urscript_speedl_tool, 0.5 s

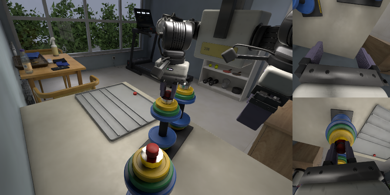R 86 215 440, 0 100 0, -94 0 35, 24. L 251 171 277, -13 99 12, 66 0 75, 94. Base. Camera 479, 3 48 88, 100 -6 0

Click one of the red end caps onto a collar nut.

speedl(in_tool([0.000, 0.000, 0.020, 0.00, 0.00, 0.00]), a=5) # right
rq_move(255) # right
speedl(in_tool([0.000, 0.000, 0.000, 0.00, 0.00, 0.00]), a=5) # left
rq_move(0) # left
set_base([0.000, 0.000, 0.000])
